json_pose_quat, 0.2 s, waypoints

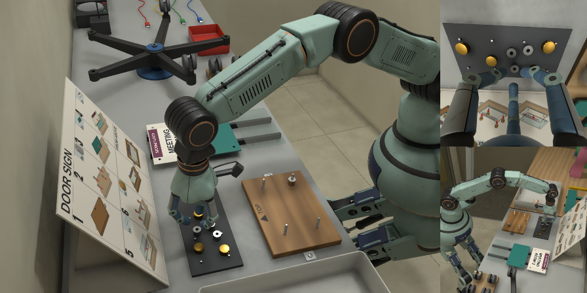R 477 419 62, -1 -1 -100, 4 100 -1, 25, tips 0 -21 146, 18 11 147, -18 10 146. Base. Camera 330 965 724, 14 -76 -64, -98 -18 1
{"arm": {"position": [0.477, 0.419, 0.062], "rotation": [0.004, -0.019, -1.000, 0.005], "gripper": 0.025, "thumb": [0.000, -0.021, 0.146], "index": [0.018, 0.011, 0.147], "middle": [-0.018, 0.010, 0.146]}, "base": [0.000, 0.000, 0.000]}

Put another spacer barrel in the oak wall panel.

{"arm": {"rotation": [0.001, -0.019, -1.000, 0.002], "gripper": 0.026, "thumb": [0.000, -0.021, 0.147]}}
